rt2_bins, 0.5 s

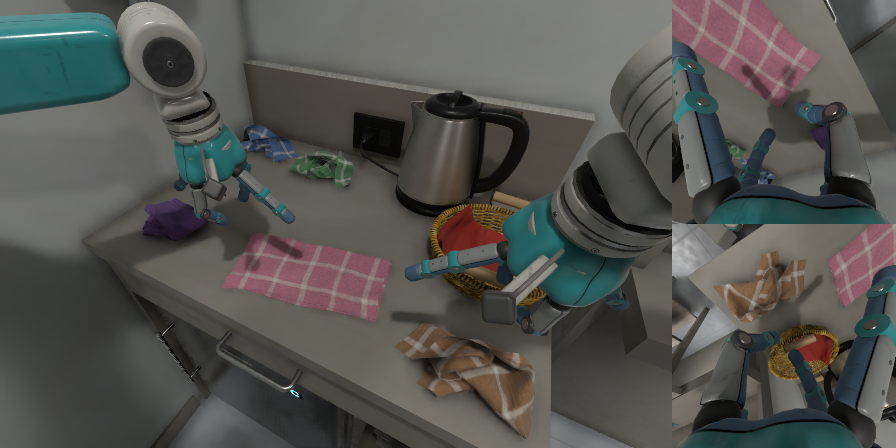R 384 -107 273, 26 6 -96, 96 6 26, 19, tips 0 -16 123, 96 0 108, 0 16 123, -95 0 110. L 483 244 245, 15 -4 -99, -97 19 -16, 35, tips 0 24 123, 96 0 109, 0 -24 123, -95 0 110. Base. Head 13 41. Camera 158 18 533, 73 16 -66, 22 -98 0

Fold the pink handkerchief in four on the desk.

0 128 128 128 128 128 128 218 128 128 128 128 128 128 128 128 128 128 128 128 127 111 127 127 136 183 182 128 128 128 128 128 128 128 128 128 128 128 128 128 128 128 128 128
